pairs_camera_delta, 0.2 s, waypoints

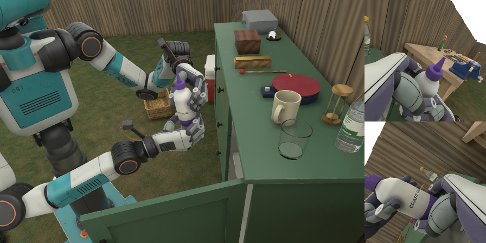R 30 -17 698, 51 -67 54, 83 23 -50, 36, tips 14 16 122, 22 68 122, 5 67 122, -12 69 118, -27 67 108. L 4 -52 653, -32 87 -37, -87 -11 49, 39, tips 15 -17 122, 21 -70 123, 4 -72 123, -12 -74 120, -27 -72 108. Camera 1335, -7 -79 -61

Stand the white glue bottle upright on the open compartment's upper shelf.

R: position x=+0 y=+0 z=+0 rotation rx=+0.1 ry=-0.1 rz=+0.2 grip=+1 thumb thumb_x=+1 thumb_y=+0 thumb_z=+0 index index_x=+0 index_y=+1 index_z=+0 middle middle_x=+0 middle_y=+2 middle_z=+0 ring ring_x=+0 ring_y=+0 ring_z=+0 little little_x=+0 little_y=+2 little_z=+0 | L: position x=+0 y=+0 z=+0 rotation rx=+0.4 ry=+0.4 rz=+0.0 grip=-14 thumb thumb_x=+2 thumb_y=-31 thumb_z=-9 index index_x=+0 index_y=+14 index_z=-3 middle middle_x=+0 middle_y=+10 middle_z=-3 ring ring_x=+0 ring_y=+4 ring_z=-1 little little_x=+0 little_y=+0 little_z=+0
